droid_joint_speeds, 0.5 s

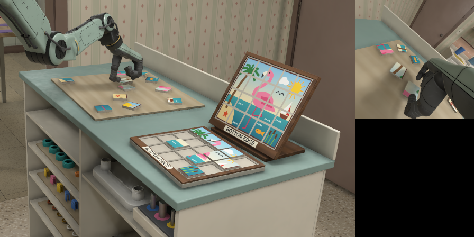R joints -63 37 63 -20 -68 33, 456 629 38, 0 0 -100, 85 53 0, 30, tips 22 22 129, 22 90 131, 8 52 90, -14 49 79. Torso joints 697. Base. Camera 377 -1286 611, 14 93 -35, 99 -12 7

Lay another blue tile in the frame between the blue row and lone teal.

[0.00, 0.00, -0.09, -0.01, 0.09, 0.04, 0.74, 0.000, 0.000, 0.000, 0.000, 0.000, 0.000, 0.000, 0.000, 0.000, 0.000, 0.000, 0.000, 0.000, 0.000, 0.000, 0.000]
